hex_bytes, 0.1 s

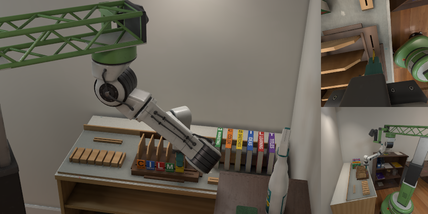R 76 1169 1643, 0 100 0, -19 0 -98, 2. Base. Camera 1260, 0 48 88, 100 0 0

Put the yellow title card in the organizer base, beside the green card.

7FC7FF82D800800800FFF800800800
